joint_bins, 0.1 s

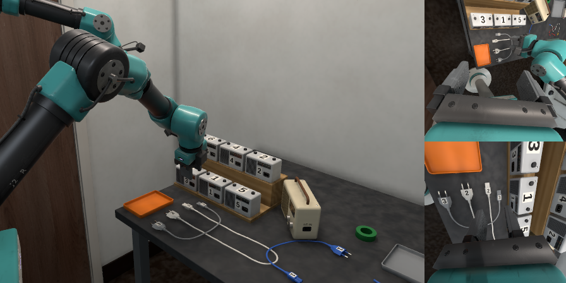R joints -32 50 89 -10 34 -80, 655 119 160, 17 33 -93, 85 42 30, 36. L joints -5 4 106 -2 46 -171, 539 314 391, 42 -31 -85, 4 -93 36, 94. Camera 228 -837 653, 43 83 -36, 89 -45 2

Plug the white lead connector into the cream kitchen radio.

129 141 113 132 144 131 98 128 128 128 128 128 128 255
